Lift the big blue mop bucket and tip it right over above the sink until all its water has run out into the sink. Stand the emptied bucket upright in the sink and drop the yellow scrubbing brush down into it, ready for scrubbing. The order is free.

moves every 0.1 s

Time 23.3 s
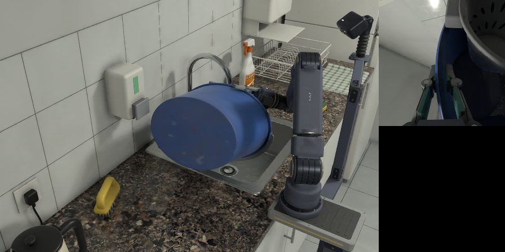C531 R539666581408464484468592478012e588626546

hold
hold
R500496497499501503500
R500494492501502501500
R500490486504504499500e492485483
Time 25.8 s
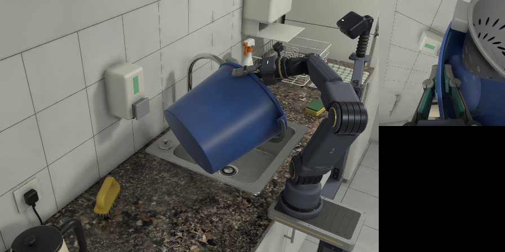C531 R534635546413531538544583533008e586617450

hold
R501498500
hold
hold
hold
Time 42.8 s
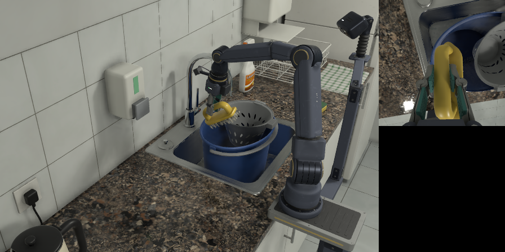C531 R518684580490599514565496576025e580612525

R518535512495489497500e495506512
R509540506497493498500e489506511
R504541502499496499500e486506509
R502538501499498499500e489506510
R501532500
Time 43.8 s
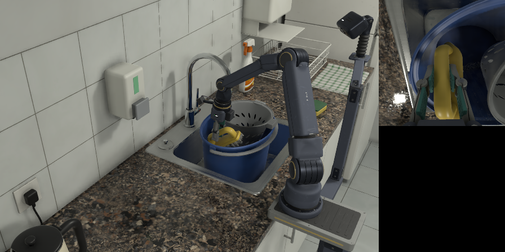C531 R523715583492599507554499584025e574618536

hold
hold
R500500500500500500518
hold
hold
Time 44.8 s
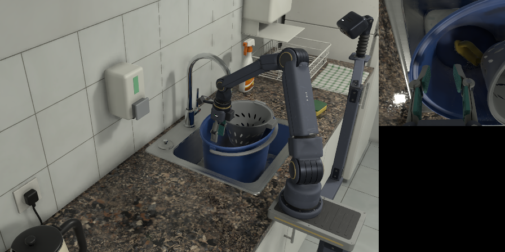C531 R523715583492599507554499584043e574618536

hold
hold
R500494500
R500486499
R501474499
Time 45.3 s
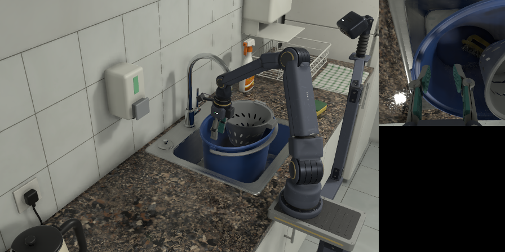C531 R523711583492599507554499584043e574617534

R502463499501500501507
R501457495504500503500
R499455491507500505516e503481459
R497459488510501507500e501482450
R496464486512501509520e503485448
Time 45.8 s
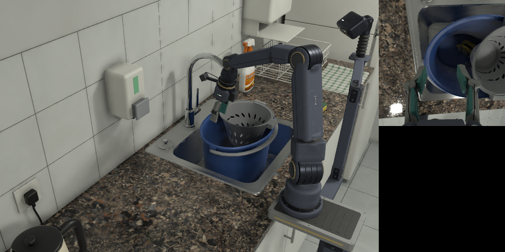C531 R523688579483597520555493583060e577608515

R497469486513500510500
R497472486513500510513
R496473486512500510500
R497474486512500510513
R497477487512500509500
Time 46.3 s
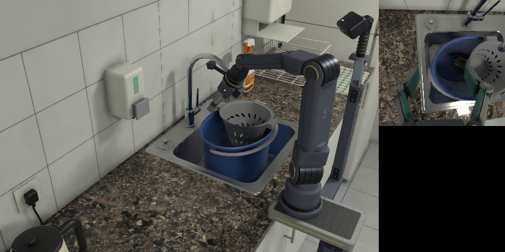C531 R521672571465584542557484580083e579605488

R498481489510501508506e508503469
R498486492507500506500
R498491495504500503500
hold
hold
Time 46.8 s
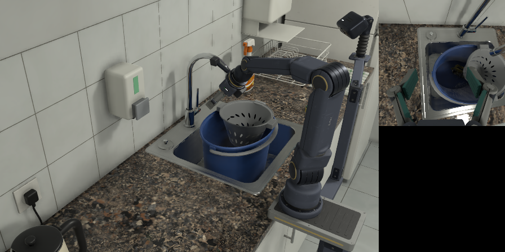C531 R521667568460577550559480578086e582606477

R500500500
hold
hold
hold
hold
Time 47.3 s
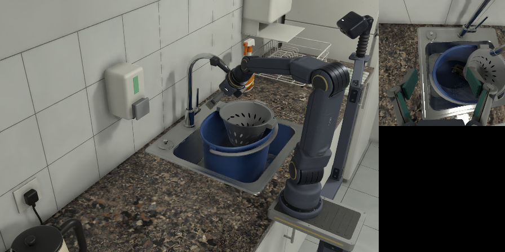C531 R521667568460577550559481578086e582606477

hold
hold
hold
hold
hold
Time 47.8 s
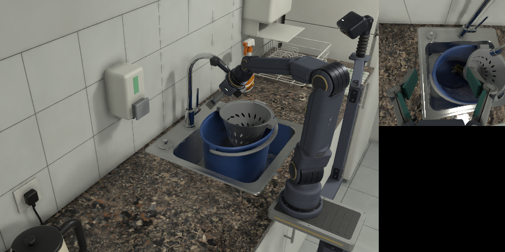C531 R521667568460577550559481578086e582606477

hold
hold
hold
hold
hold
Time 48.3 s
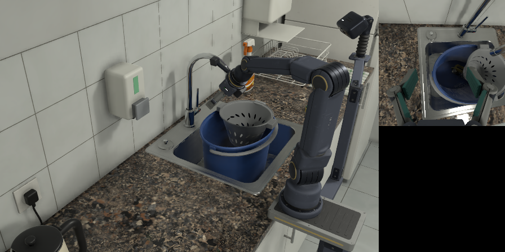C531 R521667568460577550559481578086e582606477

done
